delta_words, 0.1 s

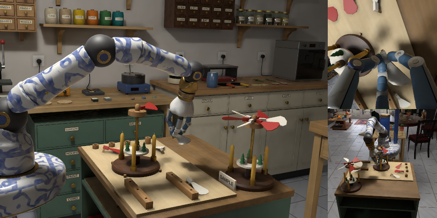R 54 385 1309, -20 95 26, 85 30 -44, 4, tips 0 -5 146, 14 10 147, -6 3 146. Base. Camera 519, 1 22 98, 100 -4 0

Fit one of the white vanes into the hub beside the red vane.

R left 29 up 49 near 17 tipaway 1 ccw 16 tipright 4 open 14t500520487i474482481m524486480 B500500500
